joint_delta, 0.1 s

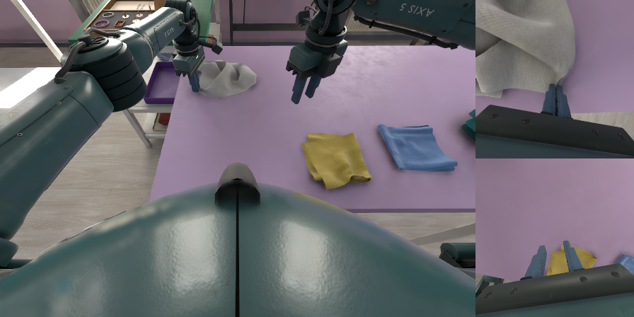R joints 95 37 -92 94 -86 91 27, 489 -161 933, 1 0 -100, 50 -87 0, 34. L joints 83 -4 -84 10 -97 84 -93, 650 139 833, 0 0 -100, -96 28 0, 2. Torso joints 337. Base. Head 0 57. Camera 98 0 1251, 54 0 -84, 0 -100 0

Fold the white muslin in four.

R500499500498500500499500 L499488500476501497488498 B500500500
